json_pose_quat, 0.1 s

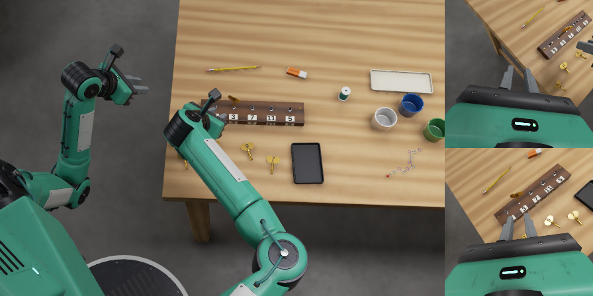R 611 242 123, 63 24 -73, 37 -93 1, 24. L 481 423 152, 64 4 -76, 6 -100 -1, 25. Camera 283 -223 1212, 24 32 -92, 81 -58 1
{"right": {"position": [0.611, 0.242, 0.123], "rotation": [0.064, -0.914, -0.175, -0.359], "gripper": 0.024}, "left": {"position": [0.481, 0.423, 0.152], "rotation": [0.013, -0.939, -0.026, -0.343], "gripper": 0.025}}

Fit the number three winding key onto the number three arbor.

{"done": true}
